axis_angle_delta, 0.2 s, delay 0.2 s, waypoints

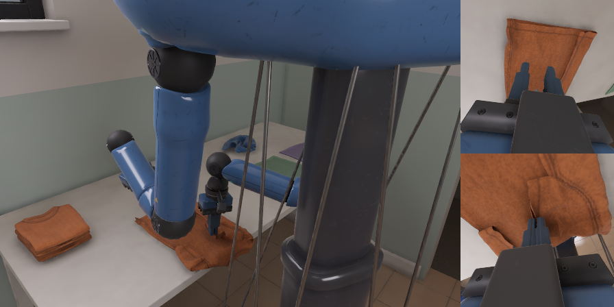R 321 76 840, -1 9 -100, 2 -100 -9, 2. L 474 243 911, 15 -31 -94, 40 -85 35, 26. Base. Camera -504 365 1484, 85 -35 -40, -38 -93 2

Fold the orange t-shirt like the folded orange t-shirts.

right position: 0.1 0.2 -0.4; rotation: -0.55 -0.32 -0.77 0.9; gripper: 0.0
left position: 0.0 0.0 -0.1
base: 0.0 0.0 0.0
